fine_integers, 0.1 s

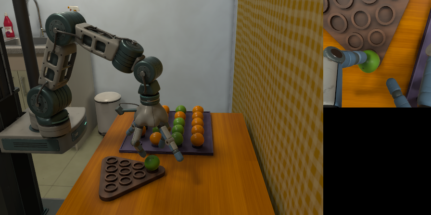R 518 -228 87, 0 0 -100, 66 75 0, 58, tips 0 -38 157, 123 0 139, 0 39 157, -123 0 139. Base. Camera 650 -1096 580, -10 92 -37, 99 10 -3
51811,-22777,8685,11049,29370,-32,5781,0,-3831,15715,12300,0,13911,0,3850,15744,-12307,0,13904,0,0,0

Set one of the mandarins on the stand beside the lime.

51626,-18473,10076,12822,28642,-34,5789,0,-3820,15717,12400,0,13811,0,3863,15738,-12384,0,13873,1,0,-2
